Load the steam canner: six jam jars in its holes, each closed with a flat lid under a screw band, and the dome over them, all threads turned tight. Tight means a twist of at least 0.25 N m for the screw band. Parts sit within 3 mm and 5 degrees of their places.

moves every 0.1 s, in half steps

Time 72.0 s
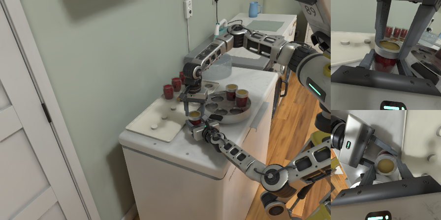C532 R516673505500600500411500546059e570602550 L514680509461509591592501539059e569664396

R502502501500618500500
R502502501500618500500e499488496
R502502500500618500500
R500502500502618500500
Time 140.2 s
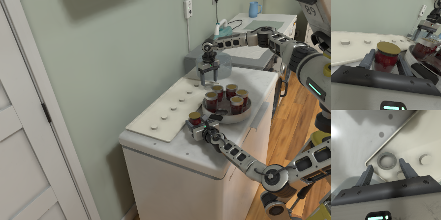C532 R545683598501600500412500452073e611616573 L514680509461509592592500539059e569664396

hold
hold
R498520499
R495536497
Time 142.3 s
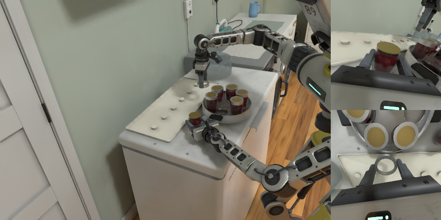C532 R531663555500600501470501405059e601611571 L514680509461509591592500540059e570664396

R462492375498448500500e429478473
R462498373498446499500e425478465
R462502375500446500500e421484458
R463508377500448500500e422488452
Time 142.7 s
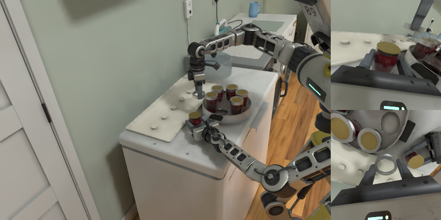C532 R522662527500600501511501401059e585607563 L514680509461509591592500540059e569664396

R464516383498450500500
R472526404498458500500
R481530433498468500500
R489520466499482502500
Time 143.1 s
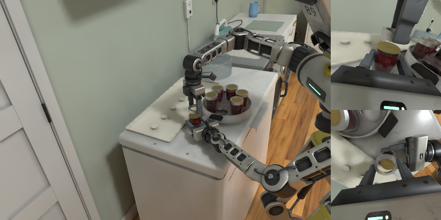C532 R516667506501600500542500409059e571607553 L514680509461509592592500540059e569664396

hold
R500500500500500500500
hold
R500502500
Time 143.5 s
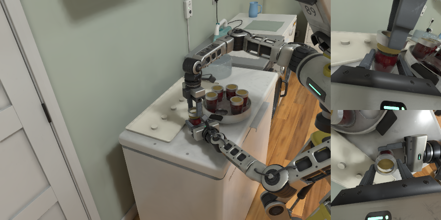C532 R516668505500600500544500410059e570607552 L514680509461509592592500540059e569664396

R500508500
R498518500
R498524500
R500524502500508500500
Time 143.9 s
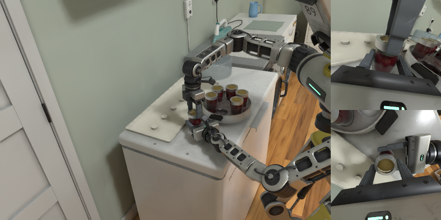C532 R516671505500600500544500410059e570609552 L514680509461509591592500540059e569664396

R502516501500550500500
R500506500500594500500
R500504502500614500500e497494497
R500502502500618500500
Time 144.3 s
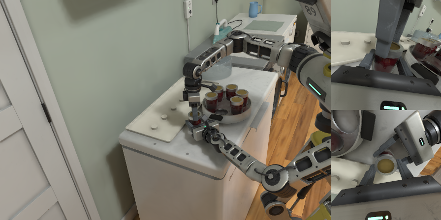C532 R516673505500600500487500401059e570609552 L514680509461509592592500540059e570664396

R500502502500620500500
R500502502500620500500
R500502502502618500500
R500502500502618500500e497494497
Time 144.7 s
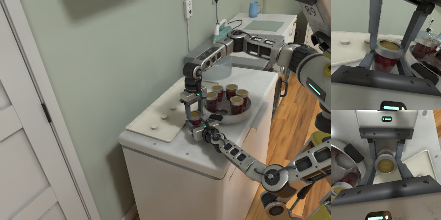C532 R516673505500600500414500448059e570609552 L514680509461509592592500539059e569664396

R500502500500618500500
R500502502500618500500
R500502500500618500500
R500502500500620500500e500492498
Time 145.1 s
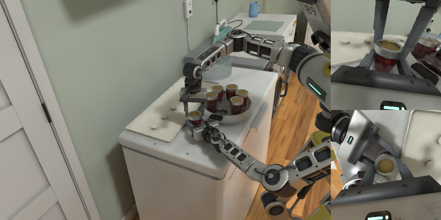C532 R516673505500600500406500535059e570608552 L514680509461509592592500539059e570664396

R500502500500620500500
R500502500500618500500
R500502500500618500500
R500502500500618500500
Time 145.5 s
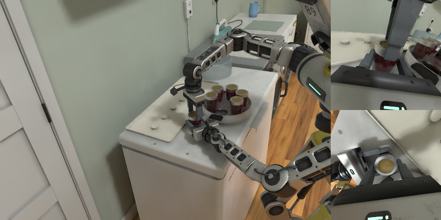C532 R516673505500600500469500595059e570607552 L514680509461509592592500539059e570664396

R500502500500618500500e500492498
R500502500500618500500
R500502500500618500500
R500502500500618500500
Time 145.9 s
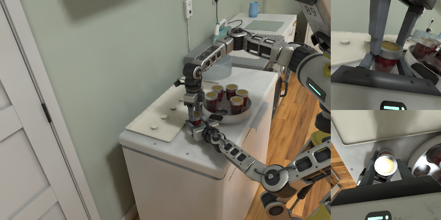C532 R516673505500600500555500584059e570606551 L514680509461509592592500539059e569664396

R500502500500618500500e497494497
R500502500500618500500
R500502500500618500500
R500502500500616500500
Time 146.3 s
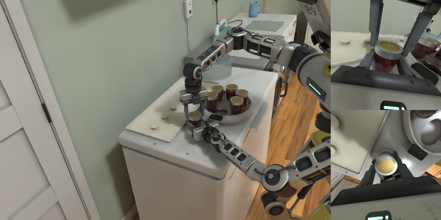C532 R516674505500600500600500510059e570605551 L514680509461509592592500539059e570664396

R500502500500596500500e500494498
R500500500500562500511
R500500500500488500500
R500500500500418500500
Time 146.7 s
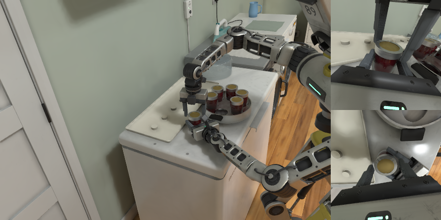C532 R516674505500600500596500472070e570605551 L514680509461509592592500540059e570664396

R498500500500388500500
R498500500500382500500e500500500
R500500500500382500500
R500498500500382502500
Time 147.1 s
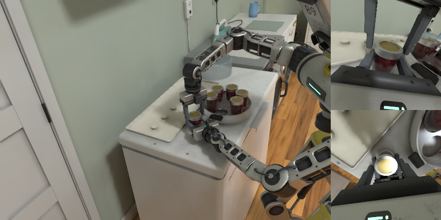C532 R516674505500600500583500555070e569606551 L514680509461509592592500540059e570664396

R500500502500382500500
R500498500500382500500
R500500500500382500500e500500500
R502500500500380500500
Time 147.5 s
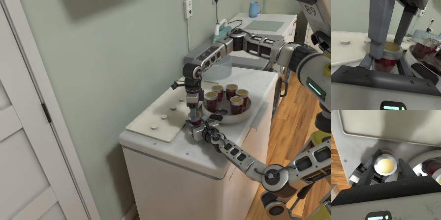C532 R516674505500600500509500600070e570607551 L514680509461509592592500540059e570664396

R500498500500380500500
R500500500500382500500
R500500500500384500500e500500500
R500500500500386500500
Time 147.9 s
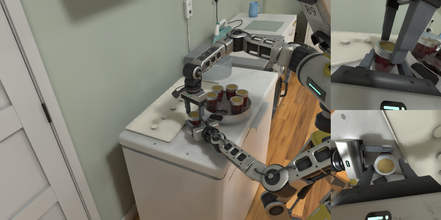C532 R516674505500600500428500569070e570608551 L514680509461509592592500540059e570664396

R500498498500406500500
R500500500500440500484
R500500500498514500500
R500500500498582500500e502494501
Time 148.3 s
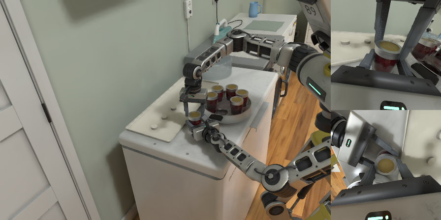C532 R516673505500600500408500538059e570608552 L514680509461509592592500539059e569664396

R500500500500612500500
R500500500500618500500
R500500500500620500500
R500500500500620500490e500492498
